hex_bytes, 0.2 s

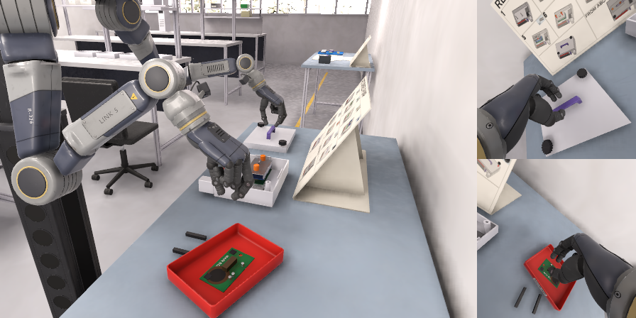R -16 309 533, 0 100 0, 94 0 -33, 16, tips 15 31 124, 24 62 126, 6 62 125, -10 40 66, -22 39 60. L 129 372 1152, 0 100 0, -95 0 31, 25, tips 15 -27 124, 24 -67 125, 7 -67 125, -10 -40 66, -22 -40 59. Base. Camera 447, 0 42 91, 100 -1 0

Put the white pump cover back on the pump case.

800800800800800800D538008008008008008008008008008008008008008008007FD80081F800800800BDF800800800800800800800800800800800800800800800800800800
